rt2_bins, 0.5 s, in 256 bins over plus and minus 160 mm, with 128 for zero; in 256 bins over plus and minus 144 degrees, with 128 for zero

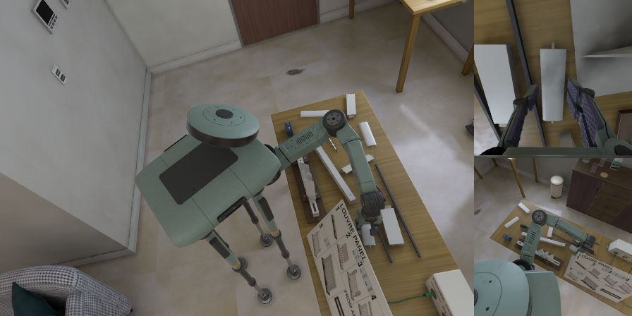R 399 -425 838, 0 0 -100, -79 62 0, 52. Base. Camera -79 -699 2170, 18 59 -79, 77 -58 -26

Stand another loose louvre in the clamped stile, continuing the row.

0 128 128 114 128 128 128 145 128 128 128
